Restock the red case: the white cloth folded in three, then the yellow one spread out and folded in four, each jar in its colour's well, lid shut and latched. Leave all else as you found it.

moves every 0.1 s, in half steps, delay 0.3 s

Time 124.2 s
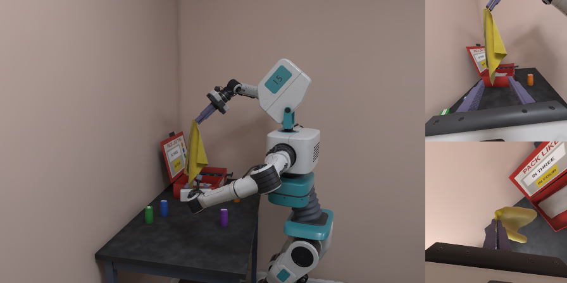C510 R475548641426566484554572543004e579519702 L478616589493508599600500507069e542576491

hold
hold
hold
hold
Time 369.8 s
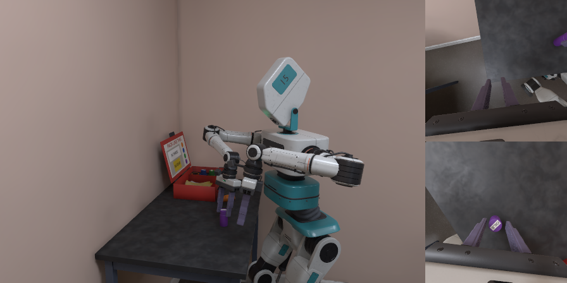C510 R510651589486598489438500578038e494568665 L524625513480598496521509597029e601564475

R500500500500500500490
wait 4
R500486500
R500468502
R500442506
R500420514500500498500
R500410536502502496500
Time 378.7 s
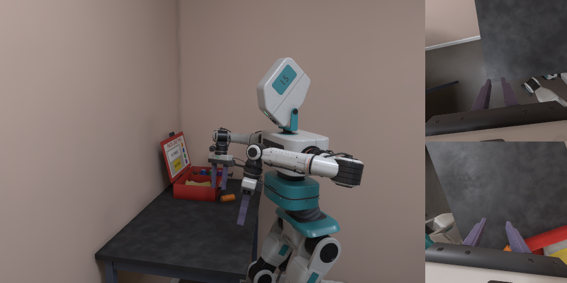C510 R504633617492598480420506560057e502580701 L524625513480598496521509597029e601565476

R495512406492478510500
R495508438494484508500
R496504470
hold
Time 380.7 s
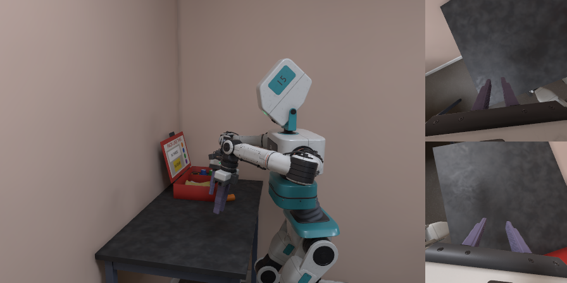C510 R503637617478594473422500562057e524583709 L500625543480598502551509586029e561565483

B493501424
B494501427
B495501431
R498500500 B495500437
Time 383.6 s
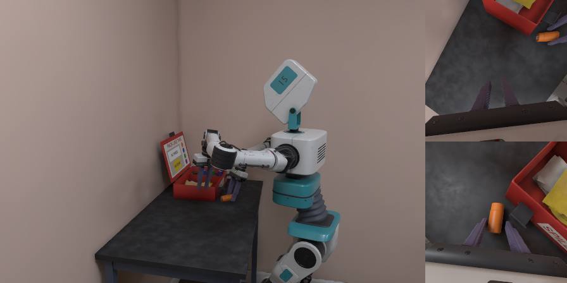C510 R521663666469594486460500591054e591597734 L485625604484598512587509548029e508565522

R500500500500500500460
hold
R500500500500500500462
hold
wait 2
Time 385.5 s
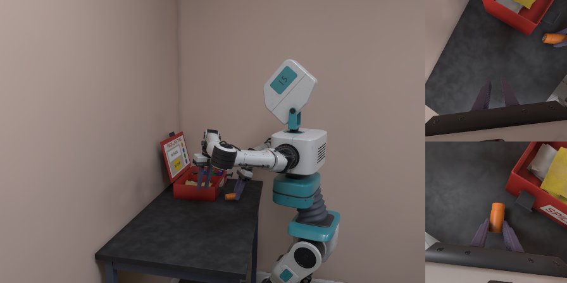C510 R531660662466594495487500599037e588599731 L485625604484598512587509548029e508565522

R548506476500552500500e462524454
R546508478500548500500e460504458
R536510484500536500500e466488468
R522512490500524498500e474480480
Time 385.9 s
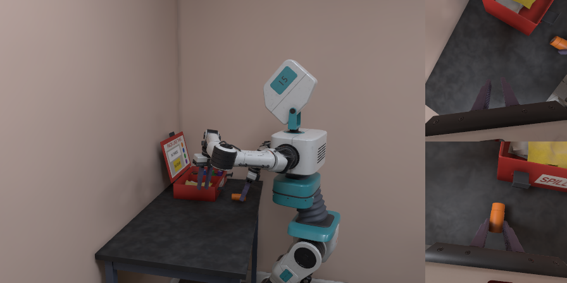C510 R540660657467594509527500596037e579604722 L485625604484598512587509548029e508565522

R512510494500512498500e484482492
R504508498500504500517e492484498
hold
hold
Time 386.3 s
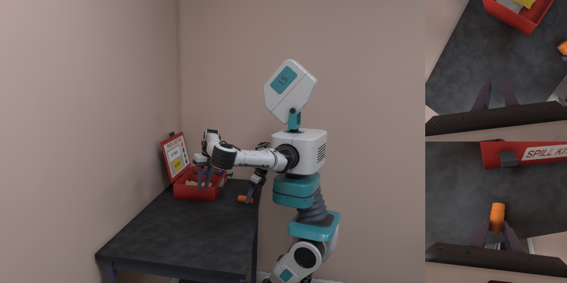C510 R547662654470594517550500587037e573601717 L485625604484598512587509548029e508565522

hold
R498500500498500498500
R498500502496500492500
R496500504492498484500
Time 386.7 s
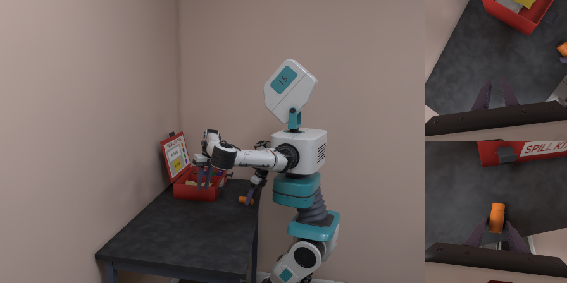C510 R547663654470594517550500586054e573600717 L485625604484598512587509548029e508565522

R490498506484498470500
R486498508476500458500
R484498508472500452500
R484496508470500450500
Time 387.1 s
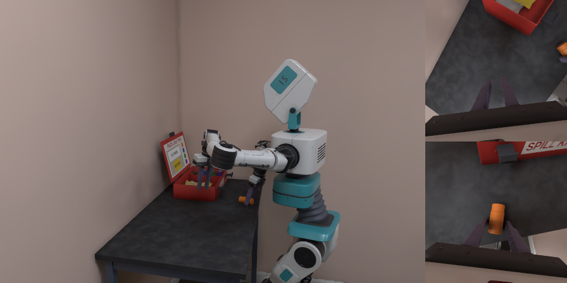C510 R546663654479597513550500587054e576599720 L485625604484598512587509548029e508565522

R484498508470500448500
R486500508470500448500
R486502508472500452500
R486502508476500456500e472508462
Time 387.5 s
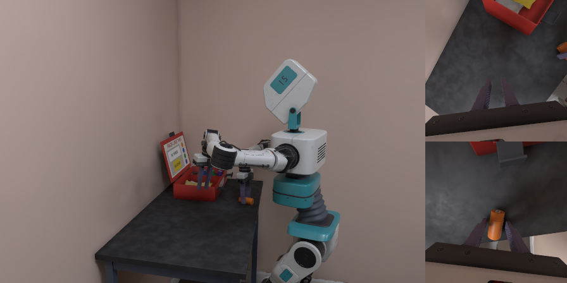C510 R543662656516598491550500587054e577600721 L485625604484598512587509548029e508565522

R490502506482500468500e472494468
R492500504488500482500
R496500502496502492500
hold
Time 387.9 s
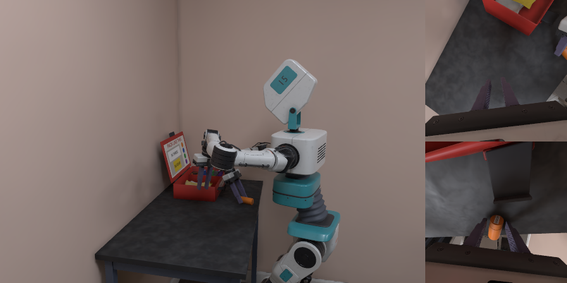C510 R540662658549583472550500587054e571602714 L485625604484598512587509548029e508565522

hold
R502500500500500500496
R504500500e500488506
Re500490504
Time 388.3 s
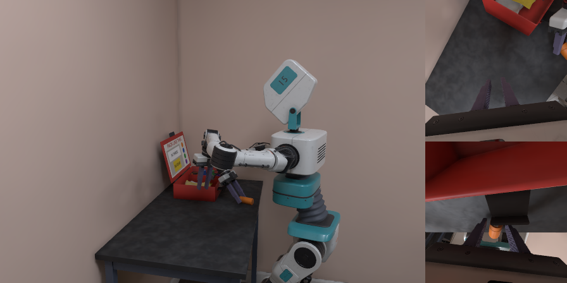C510 R539662658553579469550500586054e570602712 L485625604484598512587509548029e508565522

R500500500
hold
R500500500500500500460
R500500500500500500460
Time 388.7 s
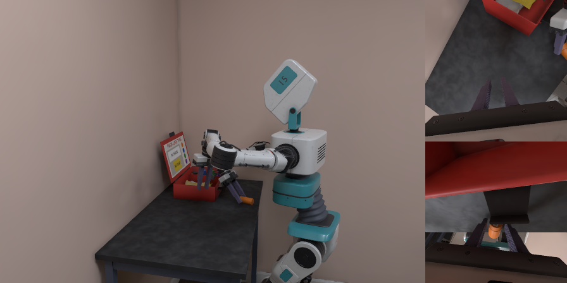C510 R540662658553579469550500586050e570601713 L485625604484598512587509548029e508565522

R500500500500500500490
R500500500500500500490
R500500500500500500490
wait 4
R500490500
R500478500500500502500
R496460502502498506500
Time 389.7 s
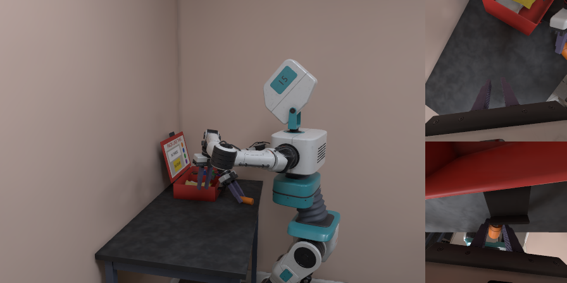C510 R540662658553579469550500586037e570601713 L485625604484598512587509548029e508565522

R492442506506498512500e498446520
R482424512510496522500e504426528
R474416518512494532500e508424528
R466416532514494538500
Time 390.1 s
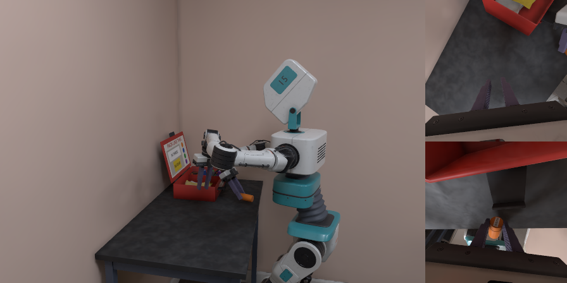C510 R539654659549582471549501587037e570594716 L485625604484598512587509548029e508565522

R460424552516494540500
R451434570514494542500
R447442584514492542500
R445448593516492540500
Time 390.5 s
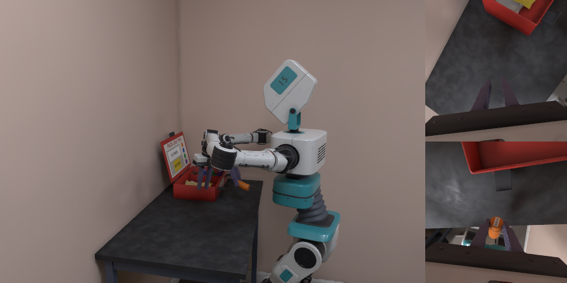C510 R532636666525595483545504589037e574579723 L485625604484598512587509548029e508565522

R441450597516494540500
R435460599516494542500
R431470601516494542500
R425480603516494542500
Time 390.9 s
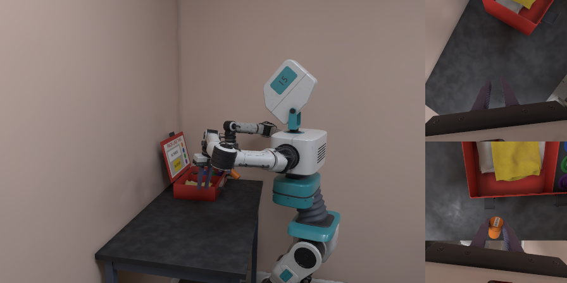C510 R519624686495600495538507592037e584570731 L485625604484598512587509548029e508565522

R419486605518494544500
R419492605518494544500
R419492605516494542500
R419498605514494540500
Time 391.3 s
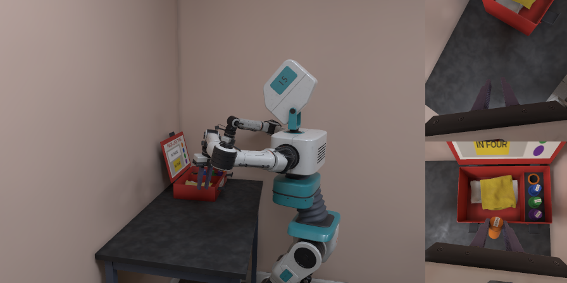C510 R503619708464593506531506595037e593571737 L485625604484598512587509548029e508565522

R421502603514494538500
R423510601514494536500
R423516599512496532500
R427522591508498524500
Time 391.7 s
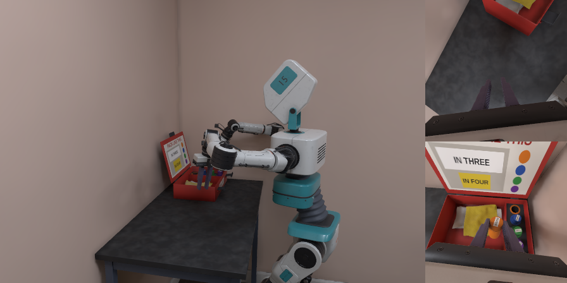C510 R485618731438577514525503597037e599578741 L485625604484598512587509548029e508565522

R435526581506498518500
R447534562
R460542544502500504500
R474546522
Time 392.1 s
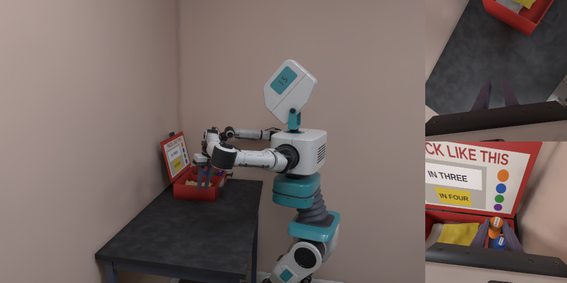C510 R470622751424563516522501598037e596585739 L485625604484598512587509548029e508565522

R488548508
R496538502
R498526498
R500512498
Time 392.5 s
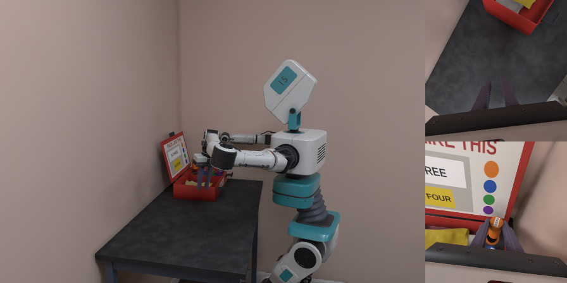C510 R464632758423562517521500598037e590590735 L485625604484598512587509548029e508565522

hold
hold
hold
R502500498
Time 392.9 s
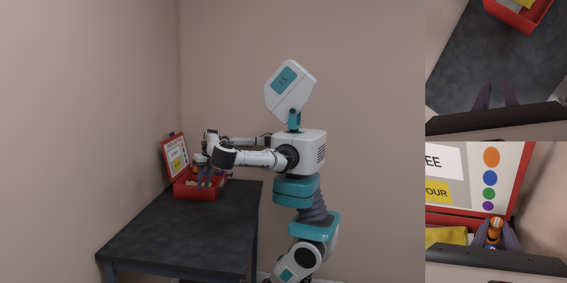C510 R464635758423562517522500598037e590591734 L485625604484598512587509548029e508565522

R504502494500500502500
R506504492
R506504492
R504506494
R502508498
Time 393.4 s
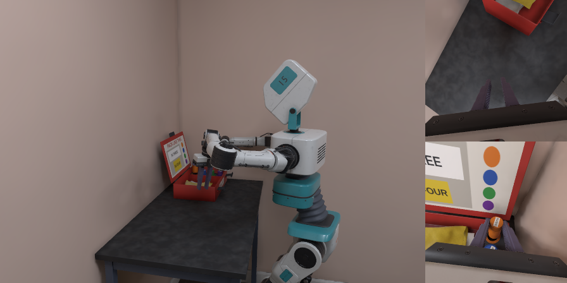C510 R464635757423561517522500598037e591592735 L485625604484598512587509548029e508565522

R502510500
R500510500
R500510500
R500508498
